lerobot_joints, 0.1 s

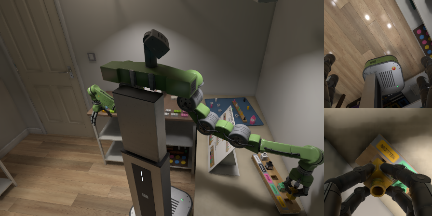R joints 92 41 30 29 136 124 -31, 55 -781 133, -1 2 -100, 26 97 1, 7, tips 19 -11 145, 18 11 146, -18 11 146, -18 -11 146. L joints 91 -37 91 61 65 -153 137, 77 543 165, 0 0 -100, 96 -30 0, 126, tips 18 74 147, 18 -74 147, -18 -74 147, -18 74 147. Torso joints 718. Base. Camera -789 -544 1061, 72 44 -54, 49 -87 -5
{"right_j1.pos": 92.1, "right_j2.pos": 40.6, "right_j3.pos": 29.6, "right_j4.pos": 28.7, "right_j5.pos": 135.9, "right_j6.pos": 124.1, "right_j7.pos": -30.6, "right_grip.pos": 5, "right_thumb_x.pos": 18.7, "right_thumb_y.pos": -11.5, "right_thumb_z.pos": 145.5, "right_index_x.pos": 18.4, "right_index_y.pos": 11.2, "right_index_z.pos": 145.7, "right_middle_x.pos": -18.4, "right_middle_y.pos": 11.3, "right_middle_z.pos": 145.7, "right_ring_x.pos": -18.4, "right_ring_y.pos": -11.2, "right_ring_z.pos": 146.1, "left_j1.pos": 90.7, "left_j2.pos": -37.3, "left_j3.pos": 91.0, "left_j4.pos": 61.3, "left_j5.pos": 65.0, "left_j6.pos": -153.5, "left_j7.pos": 136.9, "left_grip.pos": 100, "left_thumb_x.pos": 18.4, "left_thumb_y.pos": 74.0, "left_thumb_z.pos": 146.6, "left_index_x.pos": 18.4, "left_index_y.pos": -74.1, "left_index_z.pos": 146.5, "left_middle_x.pos": -18.4, "left_middle_y.pos": -74.1, "left_middle_z.pos": 146.5, "left_ring_x.pos": -18.4, "left_ring_y.pos": 74.1, "left_ring_z.pos": 146.5, "t1.pos": 718.1, "forward.pos": 0.0, "left.pos": 0.0, "turn_left.pos": 0.0}

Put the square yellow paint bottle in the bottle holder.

{"right_j1.pos": 92.0, "right_j2.pos": 40.4, "right_j3.pos": 25.6, "right_j4.pos": 30.2, "right_j5.pos": 139.0, "right_j6.pos": 118.8, "right_j7.pos": -27.3, "right_grip.pos": 0, "right_thumb_x.pos": 18.0, "right_thumb_y.pos": 2.2, "right_thumb_z.pos": 138.6, "right_index_x.pos": 20.4, "right_index_y.pos": -10.8, "right_index_z.pos": 134.7, "right_middle_x.pos": -16.4, "right_middle_y.pos": -10.7, "right_middle_z.pos": 133.7, "right_ring_x.pos": -16.4, "right_ring_y.pos": 11.8, "right_ring_z.pos": 134.1, "left_j1.pos": 90.7, "left_j2.pos": -37.3, "left_j3.pos": 90.9, "left_j4.pos": 61.4, "left_j5.pos": 64.9, "left_j6.pos": -153.4, "left_j7.pos": 136.9, "left_grip.pos": 100, "left_thumb_x.pos": 18.4, "left_thumb_y.pos": 74.0, "left_thumb_z.pos": 146.6, "left_index_x.pos": 18.4, "left_index_y.pos": -74.1, "left_index_z.pos": 146.5, "left_middle_x.pos": -18.4, "left_middle_y.pos": -74.1, "left_middle_z.pos": 146.5, "left_ring_x.pos": -18.4, "left_ring_y.pos": 74.1, "left_ring_z.pos": 146.5, "t1.pos": 718.2, "forward.pos": -0.1, "left.pos": 0.0, "turn_left.pos": 0.0}
